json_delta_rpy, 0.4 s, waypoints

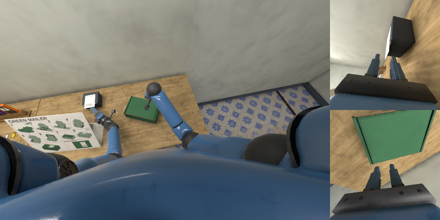R 529 44 170, 33 11 -94, 26 94 20, 28. L 525 487 83, 70 71 -1, -1 -1 -100, 31. Base. Camera 91 -6 879, 44 -4 -90, -8 -100 0

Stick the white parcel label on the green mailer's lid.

{"right": {"position": {"x": 1.1, "y": 0.0, "z": -0.8}}, "left": {"position": {"x": 26.7, "y": 29.9, "z": -4.7}, "rotation": {"roll": 0.4, "pitch": -0.4, "yaw": 0.1}, "grip": 0.32}, "base": {"forward": -0.2, "left": -0.4, "turn_left": 0.0}}
